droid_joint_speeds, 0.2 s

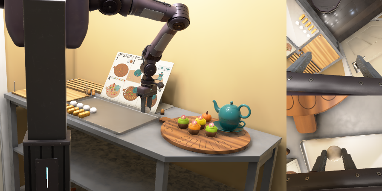R joints 32 79 -75 95 -47 -13 57, 317 -444 73, 0 0 -100, -67 74 0, 36. L joints 150 19 -137 83 -81 56 134, 512 189 592, 0 0 -100, 0 100 0, 110. Torso joints 909. Base. Camera -1384 -116 665, 94 -17 -29, -16 -99 5

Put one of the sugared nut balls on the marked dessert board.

[-0.21, 0.37, -0.06, -0.22, 0.33, 0.44, -0.39, 0.73, 0.00, 0.00, -0.01, -0.01, 0.00, 0.00, -0.01, 0.00, 0.000, 0.000, 0.000, 0.00]
